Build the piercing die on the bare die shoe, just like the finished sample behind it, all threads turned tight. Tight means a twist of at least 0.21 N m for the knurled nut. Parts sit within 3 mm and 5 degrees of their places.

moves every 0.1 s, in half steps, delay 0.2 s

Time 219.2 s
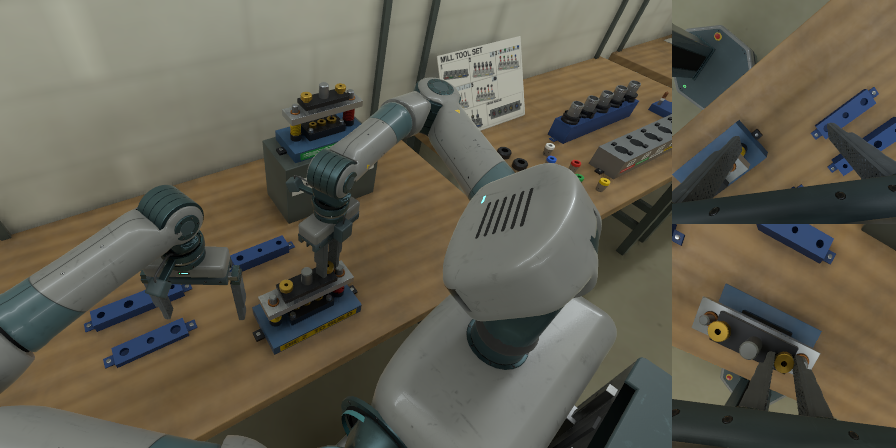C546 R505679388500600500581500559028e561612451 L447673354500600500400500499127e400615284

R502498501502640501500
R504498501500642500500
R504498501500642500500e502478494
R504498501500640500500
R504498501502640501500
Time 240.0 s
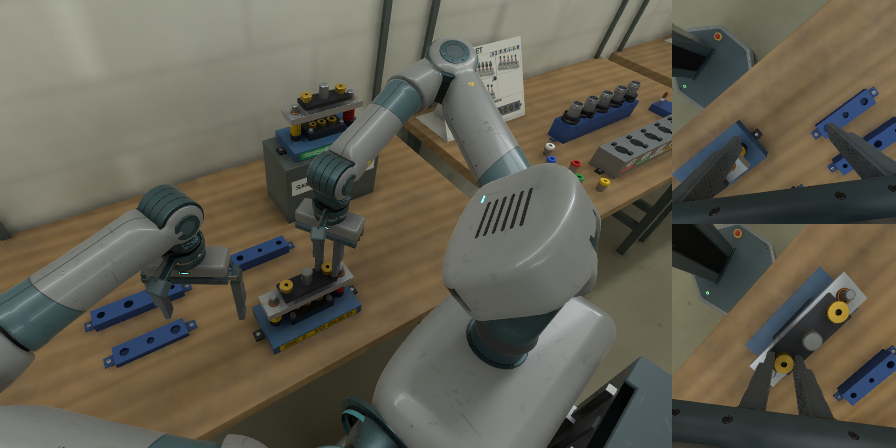C546 R505680388500600500408500539028e562591446 L447673354500600500400500499127e400615284

hold
hold
hold
R503498499500470500500e497504501
R503498499500426500500
R503498499500386500500
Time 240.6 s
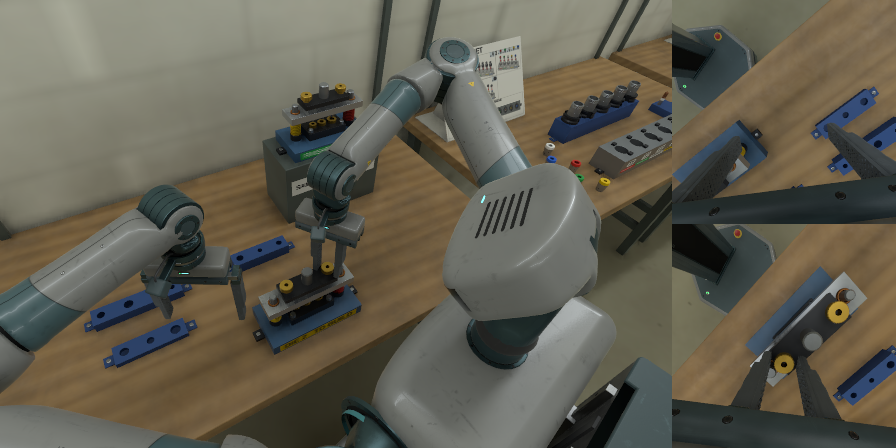C546 R505680388500600500407500536038e562591446 L447673354500600500400500499127e400615284

R502500501500368500500e499526508
R502500501500364500500
R502498501500362500500
R503498499500362500500
R503498499500362500500e497530508
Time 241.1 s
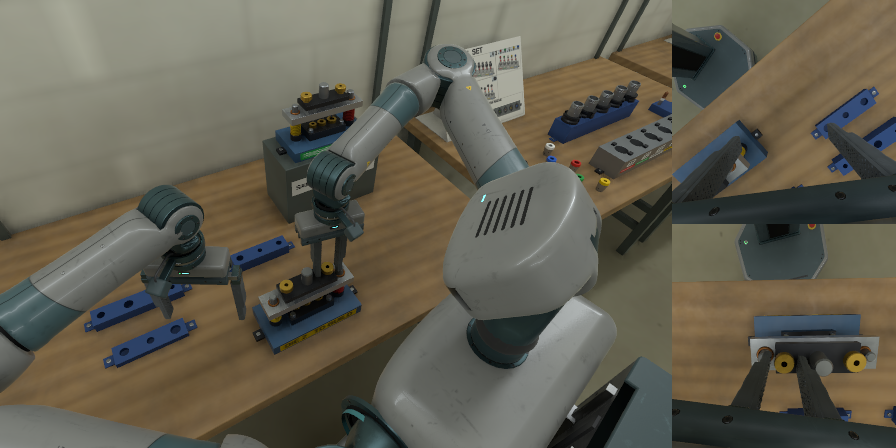C546 R505680388500600500416500445038e562596448 L447673354500600500400500499127e400615284

R503500499500362500500
R503500499500362500500
R501498498500362500500e499526508
R503498499500364500500
R503498499500364500500
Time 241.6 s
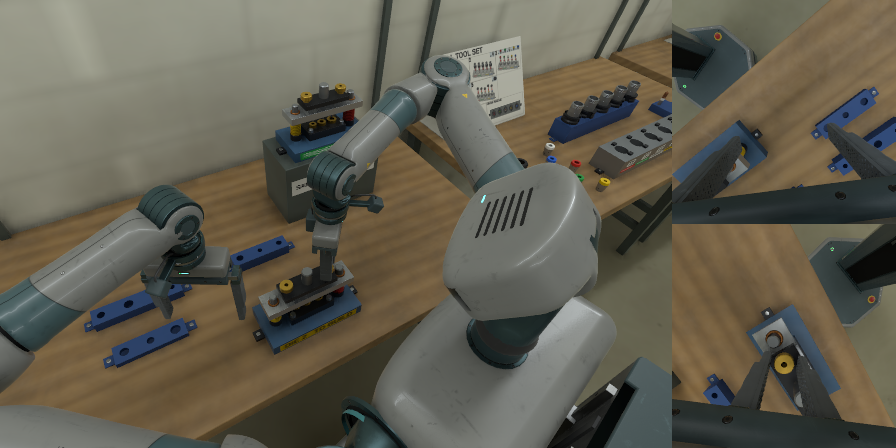C546 R505680388500600500506500400038e562602449 L447673354500600500400500499127e400615284

R503500499500362500500e500524506
R503500499498362499500
R503498499500362500500
R503498499500362500500e497526503
R501498498500362500500
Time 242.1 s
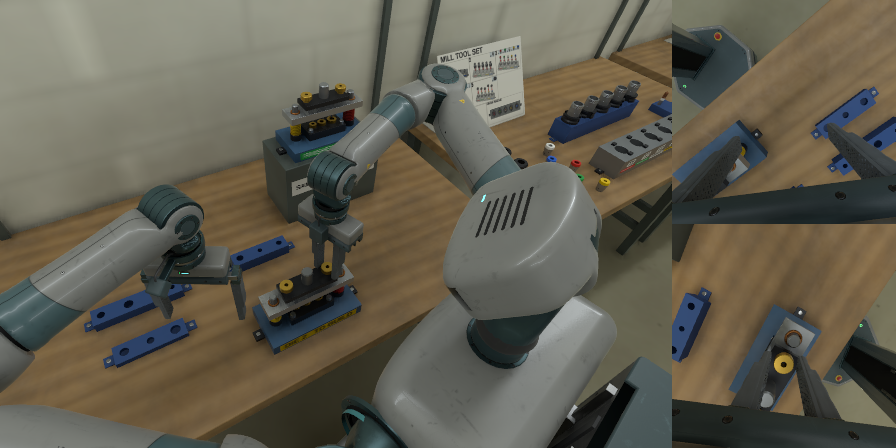C546 R505680388500600500590500455038e562607451 L447673354500600500400500499127e400615284

R502500501500362500500e497520501
R501500498500362500500
R503498499500364500500
R503498499500392500500
R503498499500436500462
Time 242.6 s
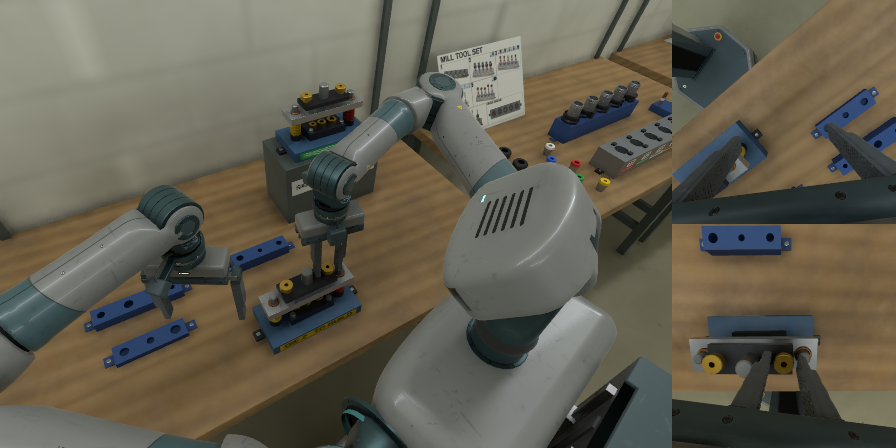C546 R505680388500600500583500556038e561611451 L447673354500600500400500499127e400615284

hold
hold
hold
hold
R503498499503530499500e498488499
R503500499503576499500
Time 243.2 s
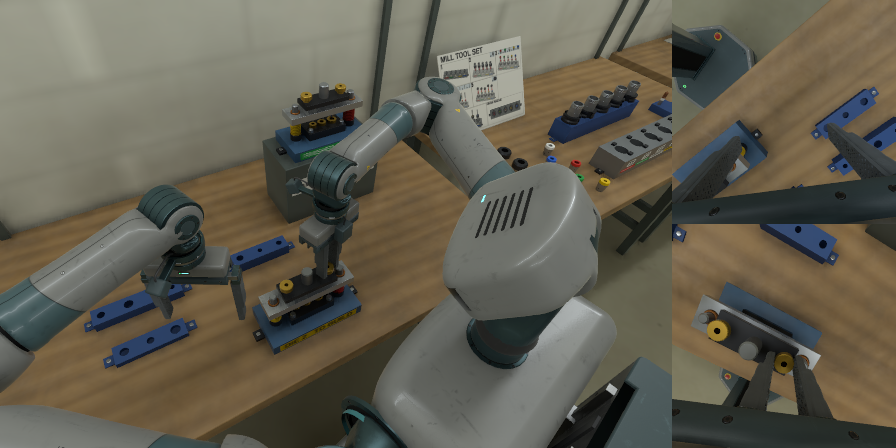C546 R505680388500600500564501577028e561613451 L447673354500600500400500499127e400615284

R503500499500616500500
R503500499500636500500e501480496
R503500499500640500500
R503500499500640500500
R503500499500640500500e503478497
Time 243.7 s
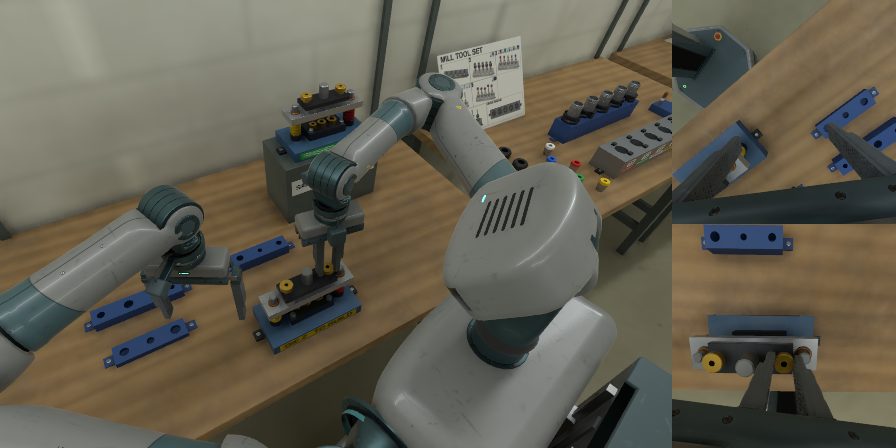C546 R505680388500600500598500518028e561609451 L447673354500600500400500499127e400615284

R503500499500642500500
R503500499500642500500
R503500499500642500500
R503500499500640500500e503478497
R503500499500640500500
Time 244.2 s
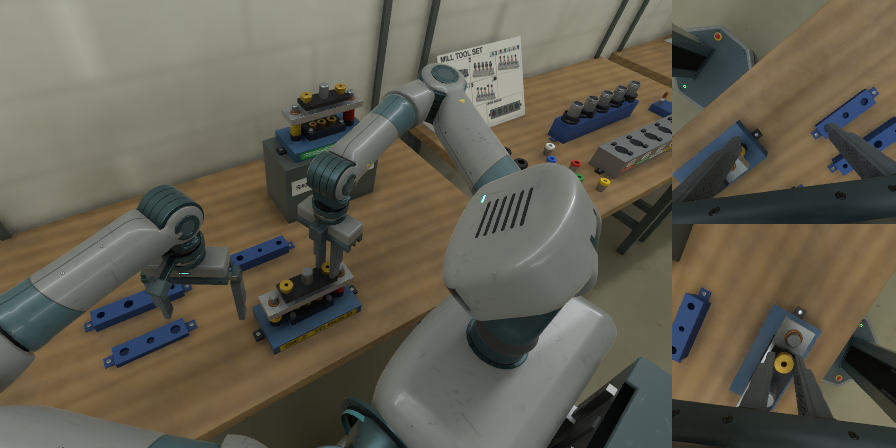C546 R505680388500600500563500422028e562604450 L447673354500600500400500499127e400615284

R503500499500634500500
R503500499500622500500
R503500499500606500500e503482497
R503500499500590500500
R503500499500566500500
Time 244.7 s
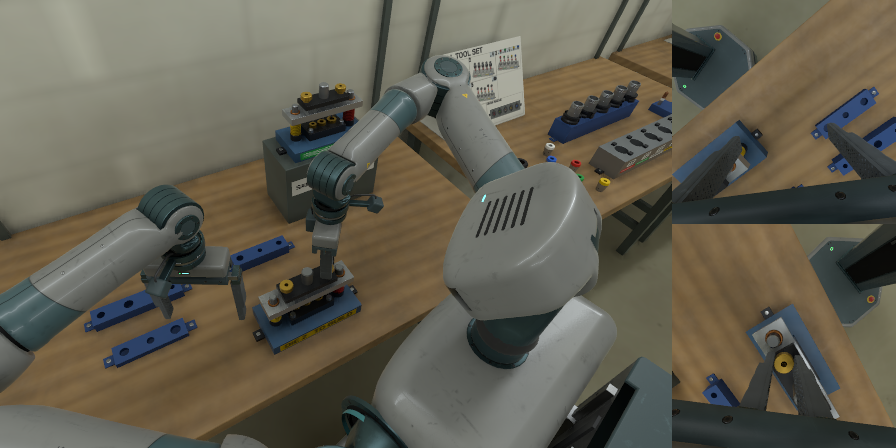C546 R505680388500600500469500405028e562600449 L447673354500600500400500499127e400615284

hold
R502500501502516501500
hold
hold
R502500501501506498500
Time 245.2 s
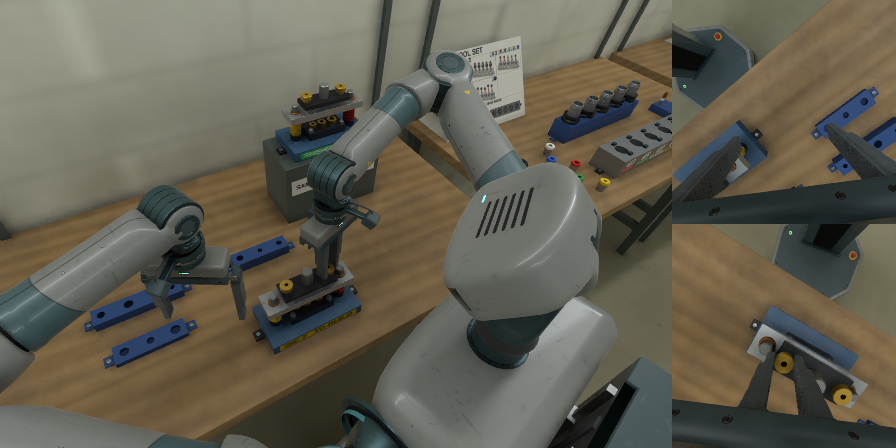C546 R505680388500600500438499421028e562598449 L447673354500600500400500499127e400615284

R502500501501526498500
R502500501500548500500
R502500501502564501500
R502500501502570501500
R502498501500572500500e498486493
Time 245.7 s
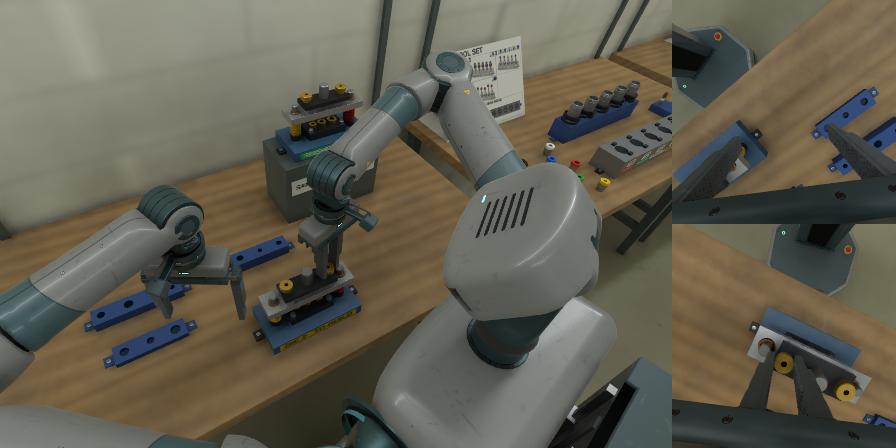C546 R505680388500600499426500433028e562597448 L447673354500600500400500499127e400615284

R503498499500572500500
R503498499500572500500
R503498499500570500500
R503498499500570500500
R502498501500566500500
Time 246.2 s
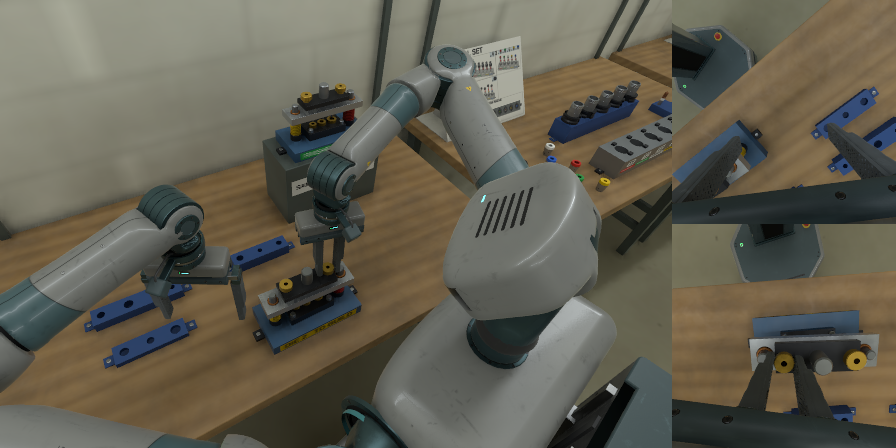C546 R505680388500600500402500480028e562594447 L447673354500600500400500499127e400615284

R502498501500550500500e501488496
hold
R501498498
hold
hold
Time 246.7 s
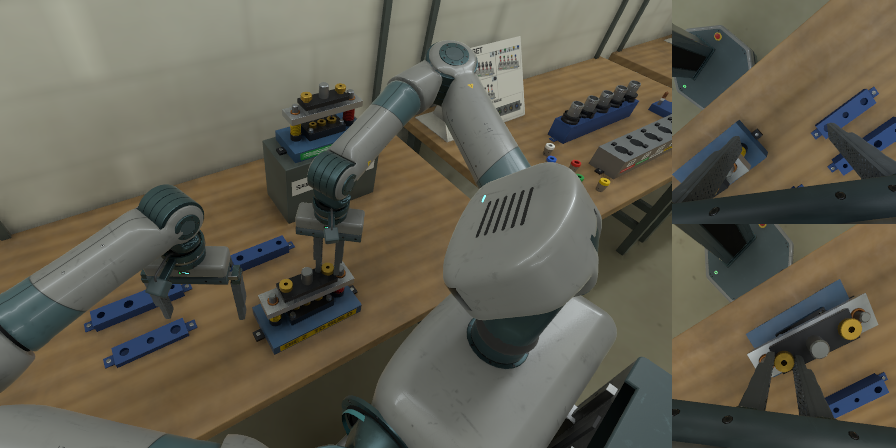C546 R505680388500600500401500515028e563592447 L447673354500600500400500499127e400615284

R501498498500502500510 L492498499500496500500
R501496498 L481498500500492500500
R501486498500500500500 L458498500500484500500
R501474496500496500500 L437500499500478500500
R499454497500484500500 L415498501500470500500
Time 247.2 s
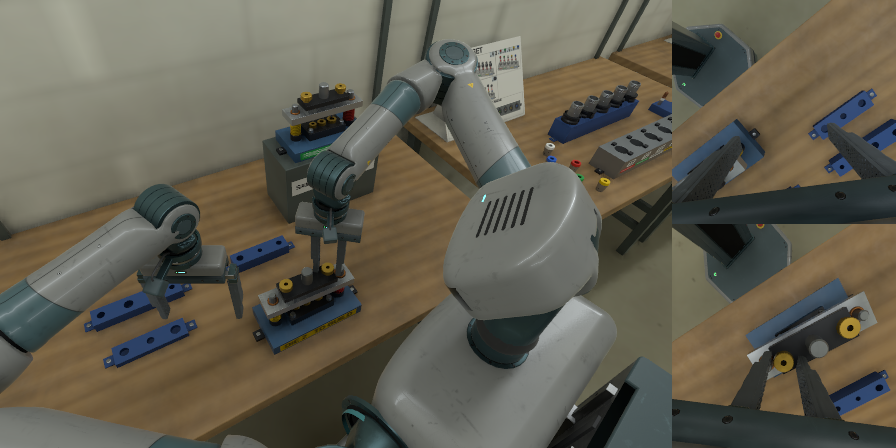C546 R505680388500600500401500516038e563591446 L444673355500600500400500495127e400615283

R496442494500468500500 L403498500499466502500
R492448493500448500500 L404498501501466503500
R489464490500430500500 L417498501501470503500
R484482490500418500500 L441498501501478503500
R485492488500412500500 L461498502499486502500
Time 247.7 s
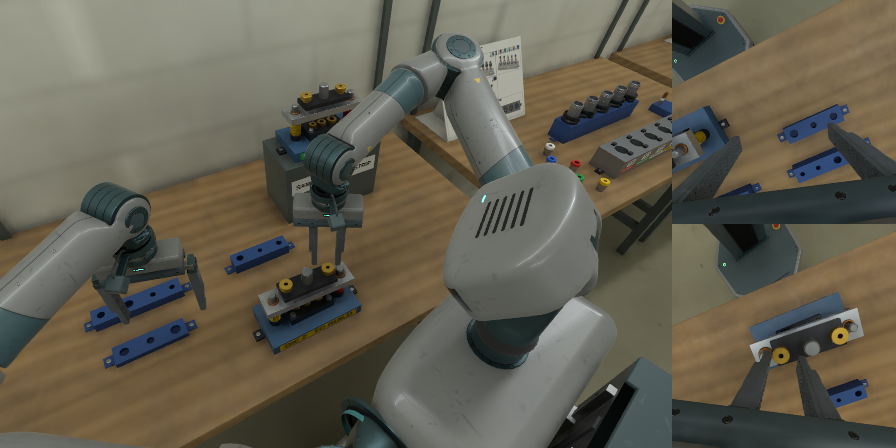C546 R503670387500600500401500488038e563588445 L424673355501600500404501471127e399617275

R485498488500412500500e475520500 L483498500
R485498488500410500500
R483498488500410500500
R483500488500410500500 L503498499
R483500488500410500500
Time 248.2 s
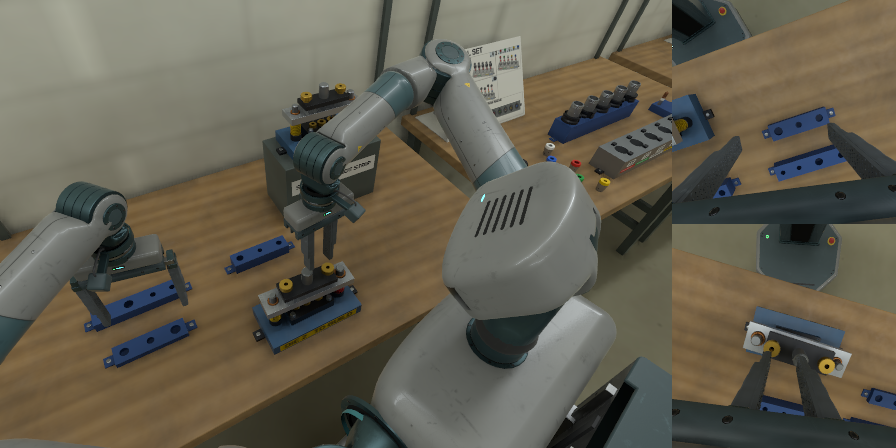C546 R499669385501600500431500428038e557592445 L419673355500600500406500465127e399617274

R485500488499412502500
R484498490499412502500e480522497
R485498488500410500500
R485498488500410500500
R483498488500410500500
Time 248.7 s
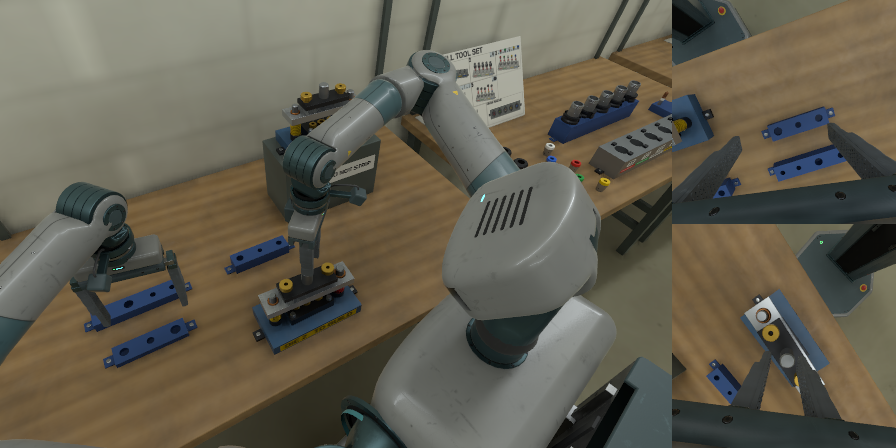C546 R495669382500600500492500400038e552597444 L419673355500600500406500466127e399618274

R483500488500412500500
R483500488500410500500
R485498488500410500500
R485498488500410500500e480518495
R484498490500410500500 Le501496504
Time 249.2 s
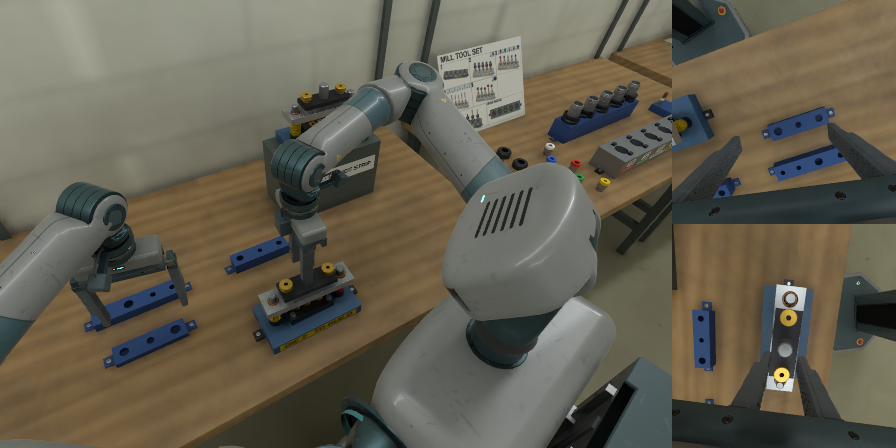C546 R491669380500600500557500418038e546603443 L419673355500600500406500466127e399618274

R484500490500410500500
R485500488498410499500
R485498488500412500500
R485498488499412502500
R485500488499414502500
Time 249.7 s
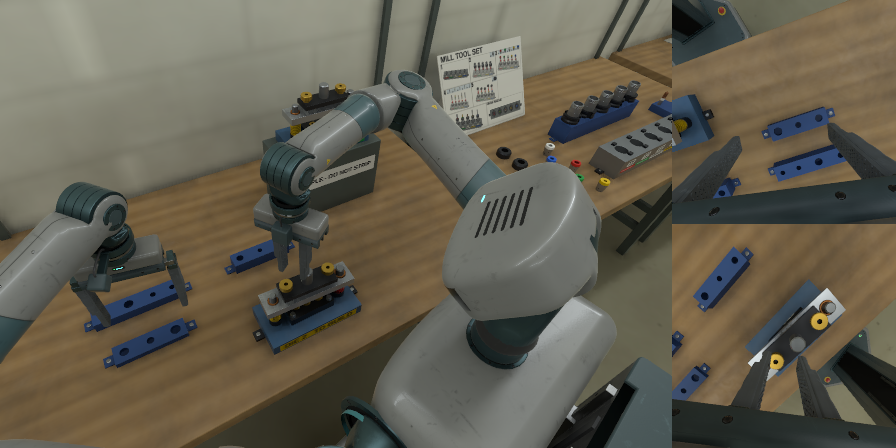C546 R487669378500600500596500473038e541607442 L419673355500600500406500466127e399617274

R486510491500422500500
R490522492500434500500
R494532494500454500500
R499530497500474500500
R503522499500488500500
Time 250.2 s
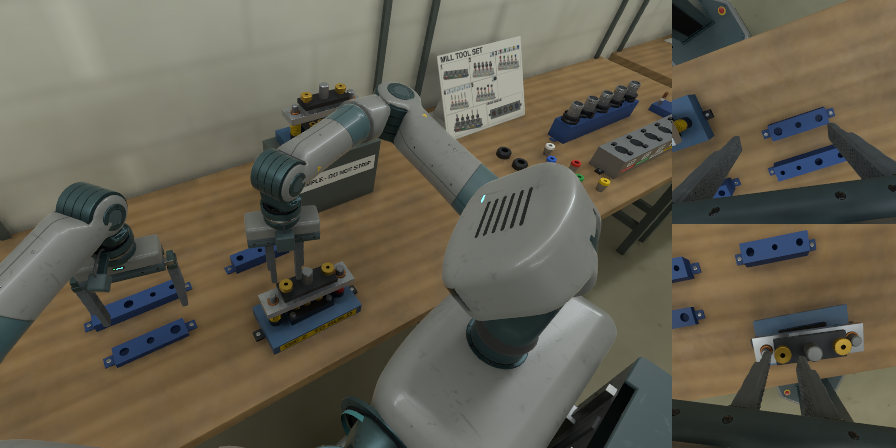C546 R483672376500600500596500527038e537613440 L418673355500600500406500466127e399617274

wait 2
R503498499
hold
R503500499
R502512501
R504524501500502500500
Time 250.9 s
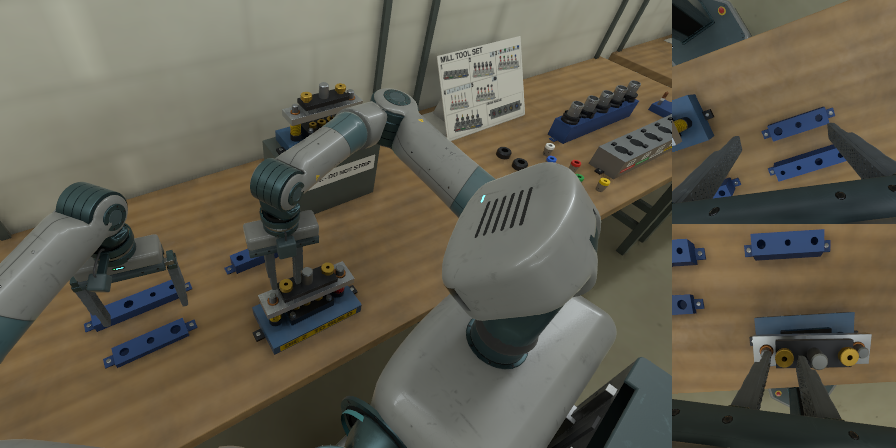C546 R483675375500600500595500532038e537615440 L419673355500600500406500466127e399617274

R504526501
R503520499
R503510499
R503504499499500502462
hold
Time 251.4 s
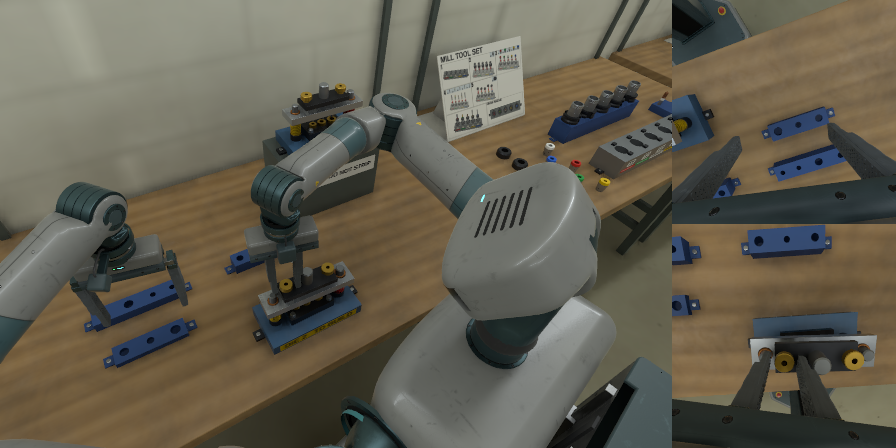C546 R483680376500600500595500532038e536618441 L419673355500600500406500466127e399617274

hold
hold
R502498501500502500500
R503498499500518500500
R503498499499534502500e504492501
R503498497500548500500
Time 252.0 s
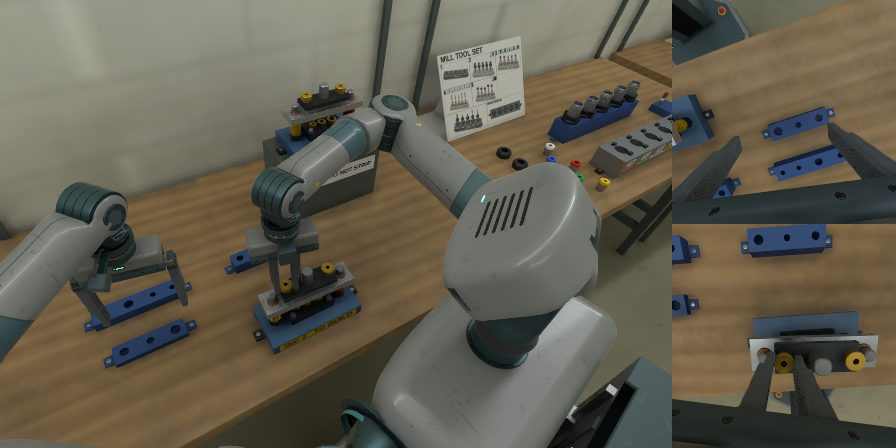C546 R483680375500600500595500530028e537618441 L419673355500600500406500466127e399617274

R503498497502550501500
R503498497500538500500
hold
hold
hold
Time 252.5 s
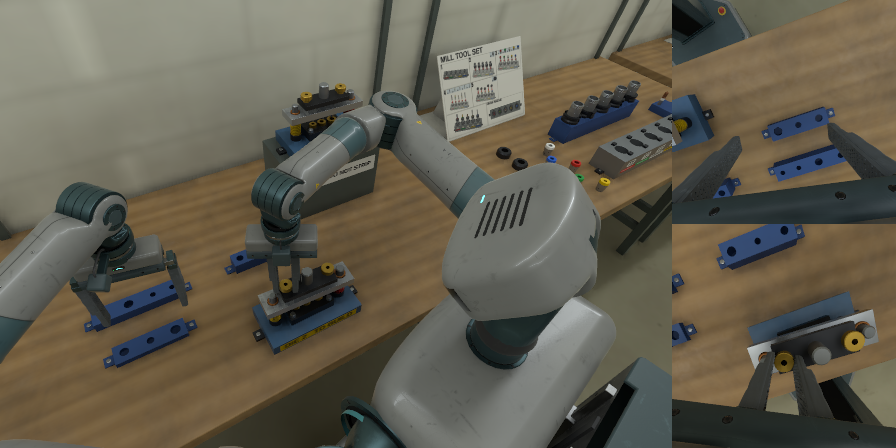C546 R483680375500600500600500503028e537616440 L418673355500600500406500466127e399617274

R504498499
R504498499500506500500
R504498499500526500500
R504498499500548500500
R504498499502564501500
R504498499502570501500
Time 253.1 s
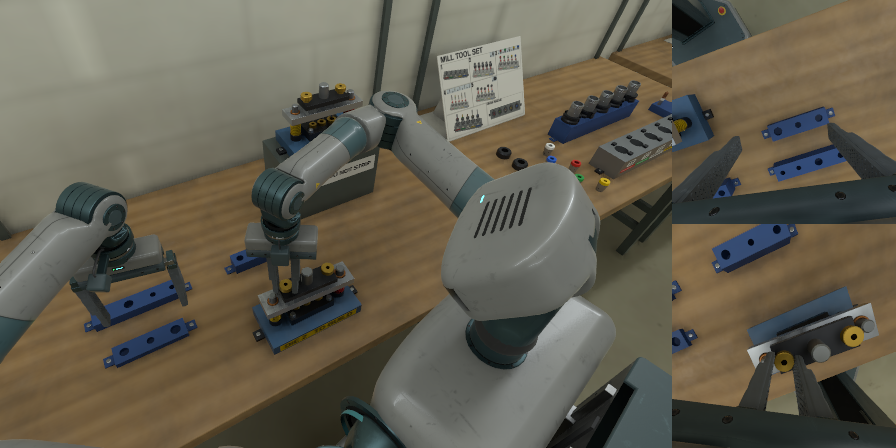C546 R483680375500600500599500490028e537616441 L418673355500600500406500466127e399617274

R504498499500570500500
R506498502500570500500
R506498502500572500500
R506498500500572500500
R507498498500572500500e501486498
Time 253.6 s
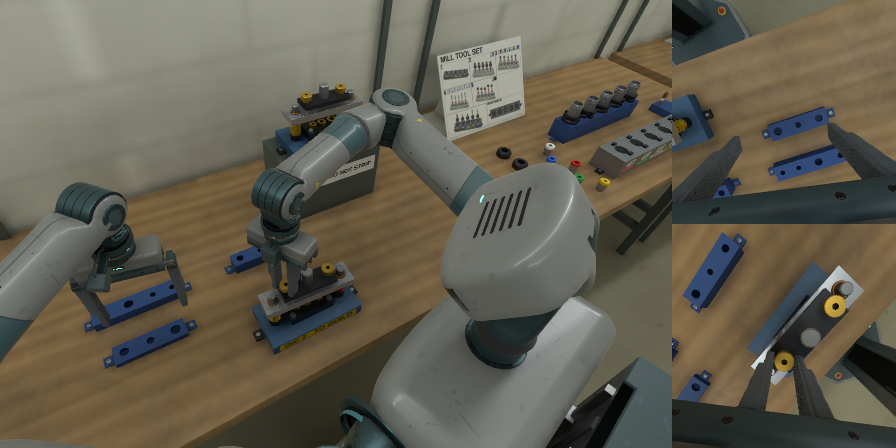C546 R483680375499600500582501442029e537614440 L418673355500600500406500466127e399617274

R507498498500566500500
R505498498500546500500
hold
hold
hold
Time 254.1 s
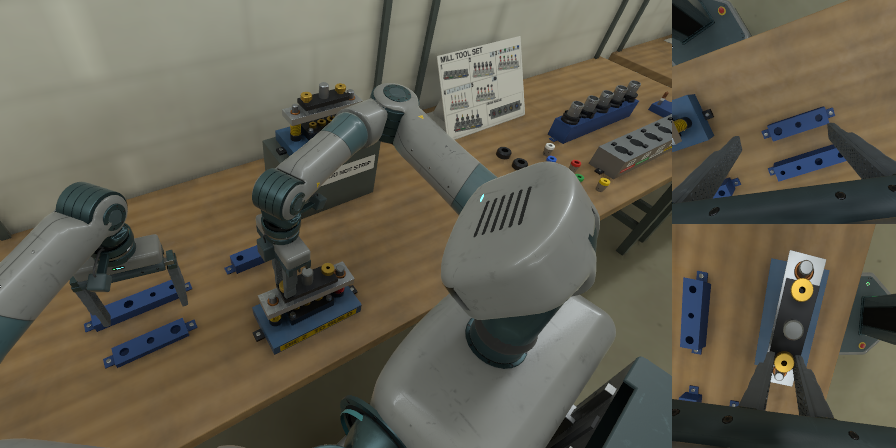C546 R483680375499600501553501415028e537612440 L418673355500600500406500466127e399617274

hold
R505498498498504499540
R505498498498504499540
R504498499500502500539
hold
hold
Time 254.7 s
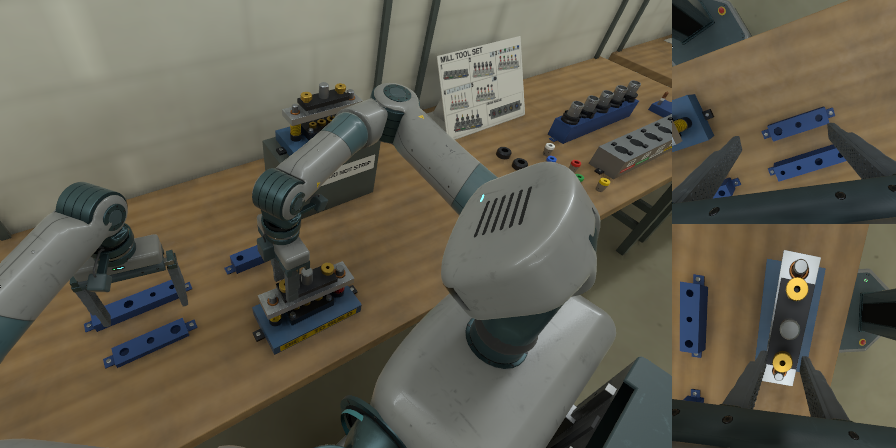C546 R483680375500600500551500414070e537612440 L419673355500600500406500466127e399617274

hold
R504504499500502500500
R504510499
R504526499
R503546499
R503552499
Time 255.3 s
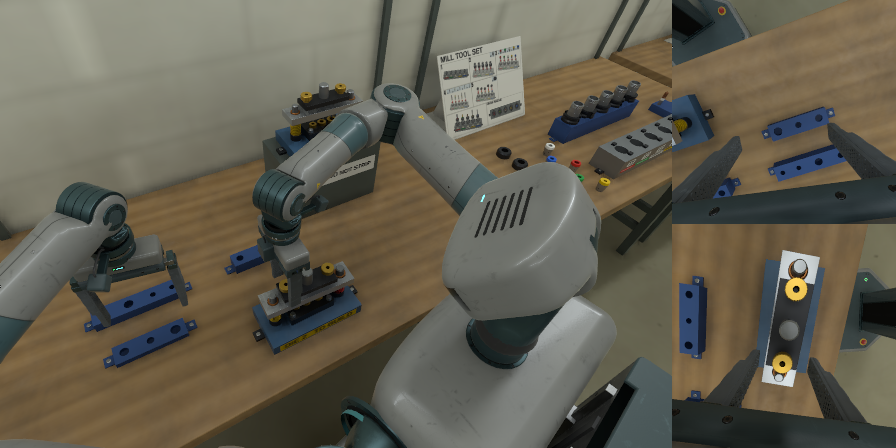C546 R483681375500600501550501414072e537613440 L419673355500600500406500466127e399617274

R502544501
R504526501
hold
hold
hold
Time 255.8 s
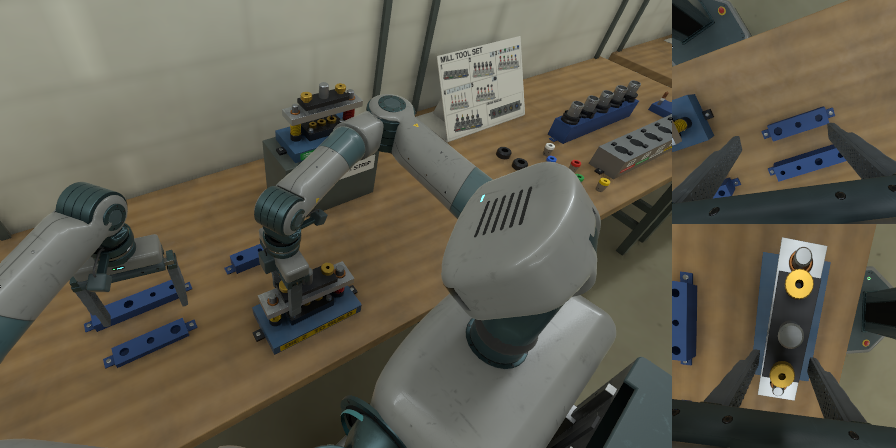C546 R483690375500600500550500414072e536619441 L419673355500600500406500466127e399617274

R503498499500502500460
R503498499500502500460
R503498499500500500460
R503498499500500500490
R503498499500500500490
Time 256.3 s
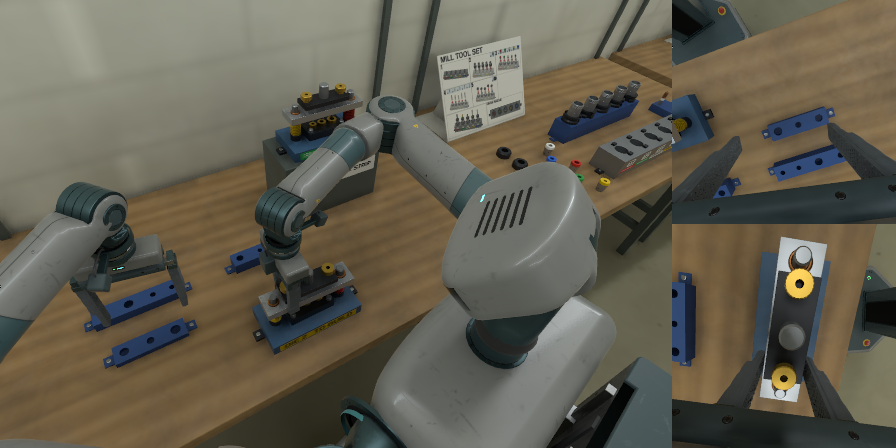C546 R483690375500600500550500413056e536619441 L418673355500600500406500466127e399617274

R503498499500496500490
R503498499500494500500
hold
R502500501500494500500
hold
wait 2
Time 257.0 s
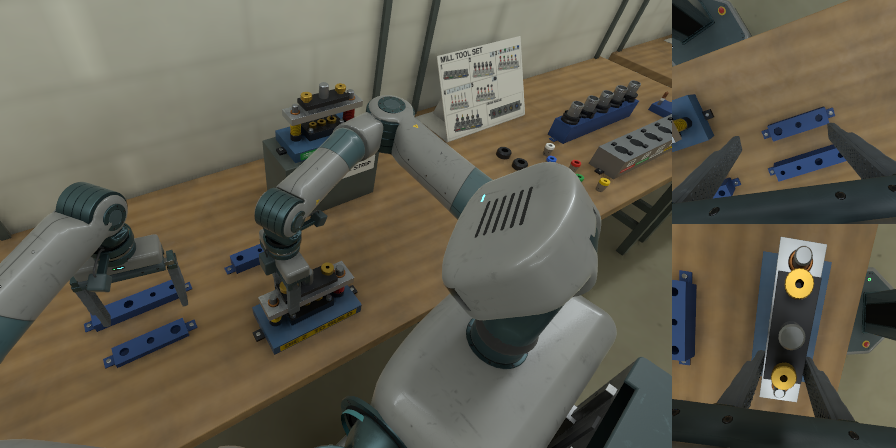C546 R483690375500600500551500414056e536619441 L419673355500600500406500466127e399617274

R502500501500498500512
hold
hold
R504498499
R504490499500498500500
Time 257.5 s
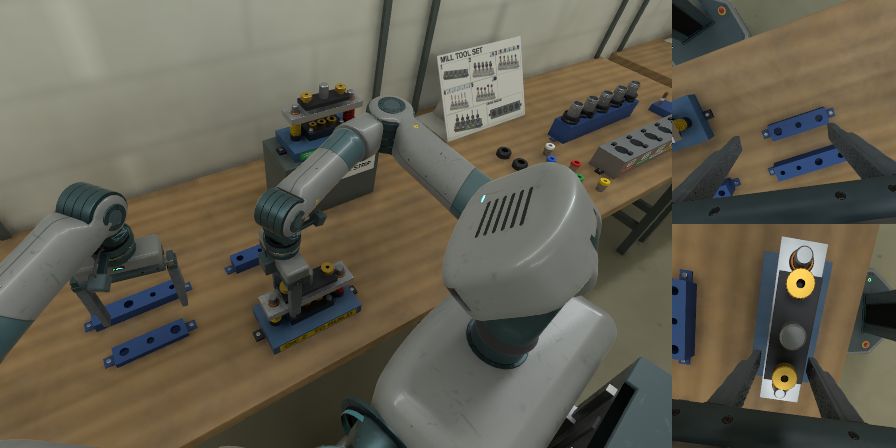C546 R483691375500600500552500415068e536619441 L418673355500600500406500466127e399617274

R504478499
R509456505
R520430515
R536410529500500500540
R557402545500500500540
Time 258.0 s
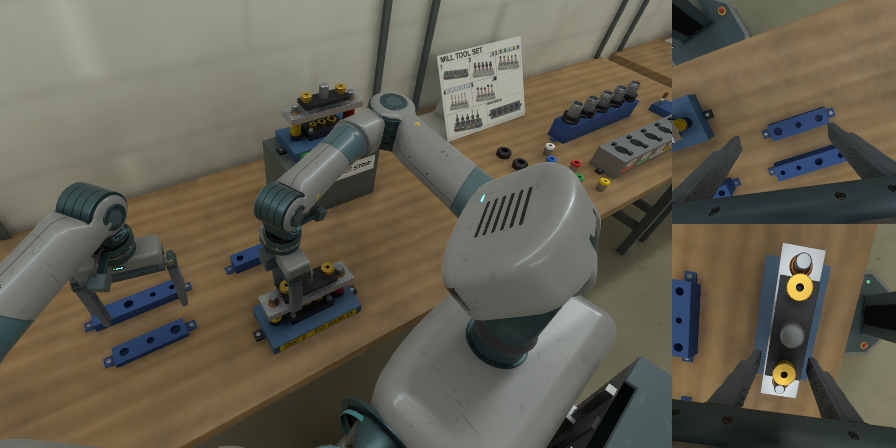C546 R484684376500600500553500415068e538615441 L418673355500600500406500466127e399617274

R571402558500500500540e591440536
R576402562500500500527
R569402558
R557404545
R536416529
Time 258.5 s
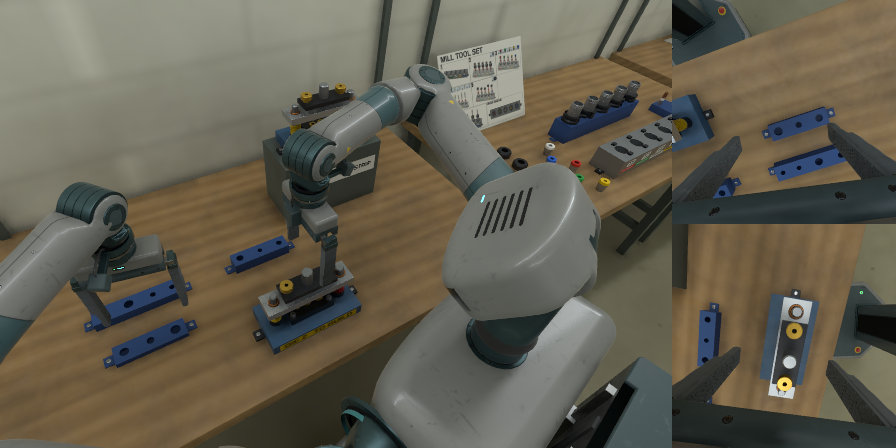C546 R498663387499600500553501415128e557602448 L419673355500600500406500466127e399617274

R519438513
R509462505
hold
hold
hold
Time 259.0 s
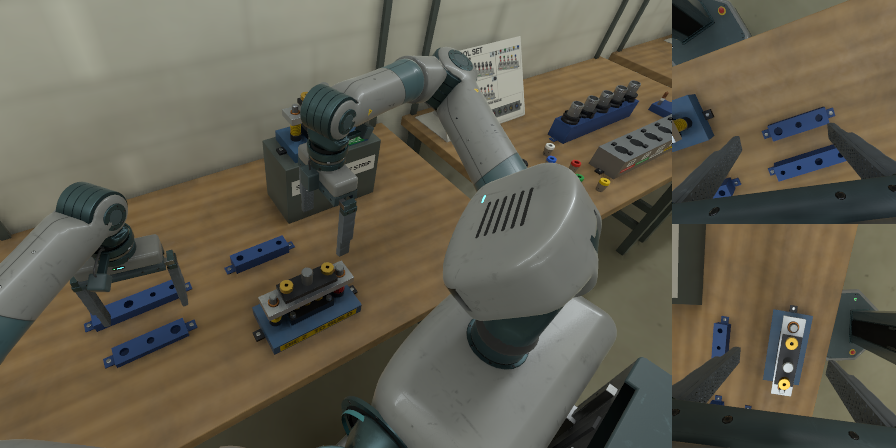C546 R502650391500600500553500415128e563596448 L419673355500600500406500466127e399617274

hold
hold
hold
hold
hold
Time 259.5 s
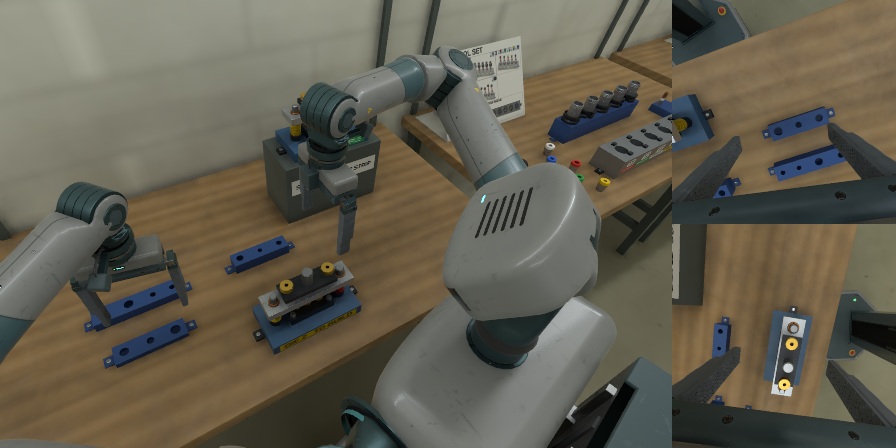C546 R502650391500600500553500415128e563596448 L419673355500600500406500466127e399617274

hold
hold
hold
hold
hold
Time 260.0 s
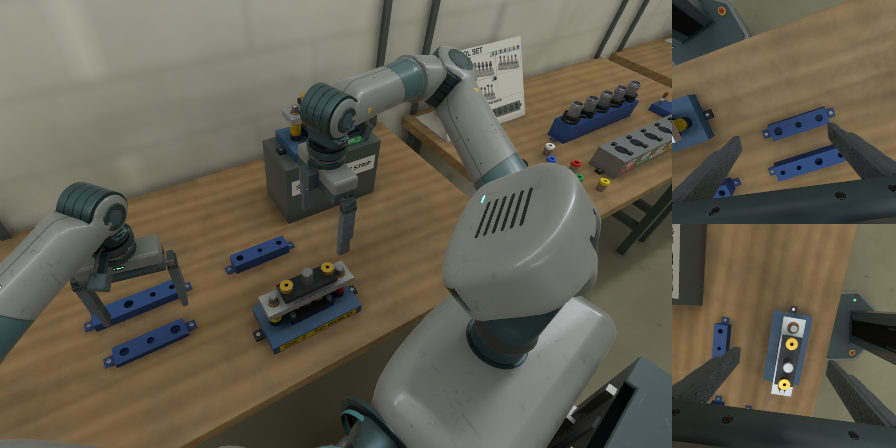C546 R502650391500600500553500415128e563596448 L419673355500600500406500466127e399617274

done
